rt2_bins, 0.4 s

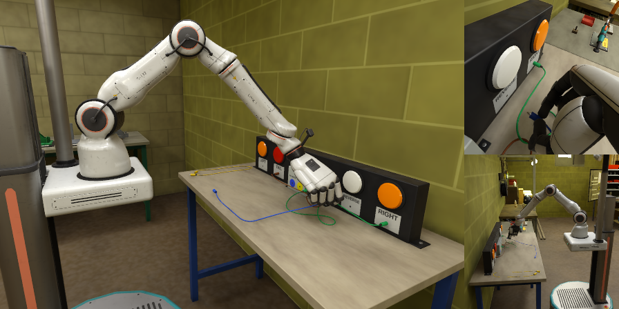R 725 -297 52, 35 11 -93, 11 -99 -8, 0, tips 27 53 154, 27 77 156, 9 64 89, -14 61 79, -31 59 72. Base. Camera 23 -972 452, 44 87 -24, 89 -45 1

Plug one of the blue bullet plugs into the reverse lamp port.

0 155 109 105 125 121 107 254 128 128 128 128 128 128 128 128 128 128 128 128 128 128 128 128 128 128
